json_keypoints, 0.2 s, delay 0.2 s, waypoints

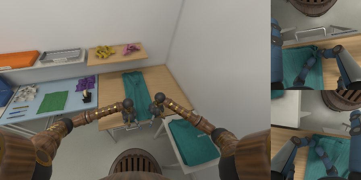R 518 -183 795, 0 0 -100, 39 92 0, 7, tips 0 -16 174, 130 0 170, 0 11 172, -128 0 171. L 468 51 795, 0 0 -100, -74 68 0, 11, tips 0 17 173, 136 0 166, 0 -14 171, -136 0 166. Base. Head 0 52. Camera 111 -1 1698, 61 0 -79, 0 -100 0
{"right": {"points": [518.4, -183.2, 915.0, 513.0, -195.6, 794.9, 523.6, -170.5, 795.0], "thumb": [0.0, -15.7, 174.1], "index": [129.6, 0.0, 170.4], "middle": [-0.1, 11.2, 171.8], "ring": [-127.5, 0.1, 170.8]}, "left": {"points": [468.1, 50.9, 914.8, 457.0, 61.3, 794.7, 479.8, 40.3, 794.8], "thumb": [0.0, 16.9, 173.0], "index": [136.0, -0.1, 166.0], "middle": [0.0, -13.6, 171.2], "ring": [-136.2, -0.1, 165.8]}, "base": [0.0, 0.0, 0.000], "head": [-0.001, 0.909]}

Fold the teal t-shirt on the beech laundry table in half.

{"right": {"points": [518.4, -183.6, 912.0, 512.5, -196.6, 791.9, 523.8, -169.6, 792.0], "thumb": [0.0, -15.2, 177.9], "index": [128.2, 0.0, 170.8], "middle": [0.0, 13.6, 176.8], "ring": [-128.3, 0.1, 170.6]}, "left": {"points": [467.7, 51.3, 912.8, 453.9, 64.3, 792.7, 482.9, 37.2, 792.9], "thumb": [0.0, 21.1, 176.3], "index": [130.1, -0.1, 169.9], "middle": [0.0, -19.2, 175.8], "ring": [-130.0, -0.1, 170.1]}, "base": [0.3, -0.3, 0.001], "head": [0.000, 0.909]}
